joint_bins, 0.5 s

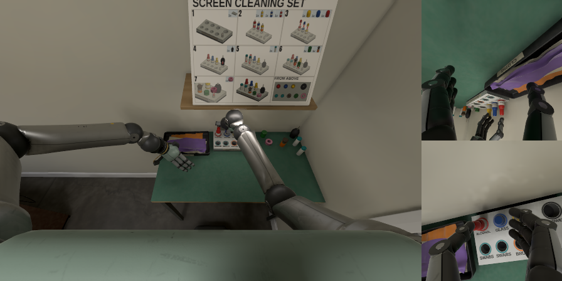R joints 25 0 -21 77 -1 -70 123, 706 -89 113, 52 4 -85, -14 -98 -14, 62, tips 0 -41 145, 23 39 147, 0 39 147, -23 40 147. L joints 76 49 -112 104 -33 -11 -13, 517 151 94, 23 -39 -89, 85 52 -1, 126, tips 0 75 145, 23 -74 147, 0 -74 147, -23 -74 147. Torso joints 868. Base. Head 0 54. Camera 129 2 784, 58 0 -81, 0 -100 0

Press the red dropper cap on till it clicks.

125 124 138 124 122 135 127 125 128 128 128 128 128 128 128 128 128 128 128 128 128 128 128 128 128 128 128 255 128 128 128 128 128 128 128 128 128 128 128 128 128 128 128 128 128 128
